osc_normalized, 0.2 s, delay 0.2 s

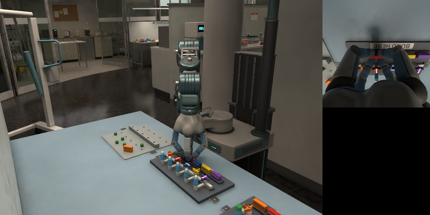R 436 251 44, 0 0 -100, 68 73 0, 18, tips 0 -19 157, 19 0 157, 0 19 157, -18 0 157. Base. Camera 928 916 502, -47 -82 -32, -86 51 -3

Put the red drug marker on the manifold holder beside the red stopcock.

[0.000, 0.000, -0.016, 0.000, 0.000, 0.000, 0.96, 0.000, -0.013, 0.003, 0.031, -0.003, 0.015, -0.003, 0.028, 0.016, -0.031, -0.003, 0.015, 0.000, 0.000, 0.000]
